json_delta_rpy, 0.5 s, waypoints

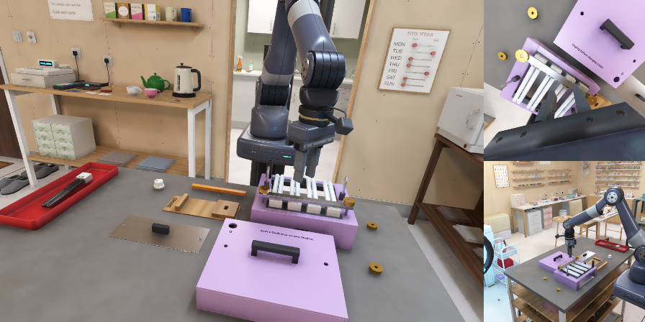R 521 129 1032, -1 -1 -100, 79 -61 0, 34. Base. Camera 1094 84 1290, -91 -16 -39, -20 98 6

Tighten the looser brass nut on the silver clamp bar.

{"arm": {"position": {"x": -1.1, "y": 48.9, "z": -0.4}, "rotation": {"roll": 0.3, "pitch": -0.1, "yaw": 58.0}}}
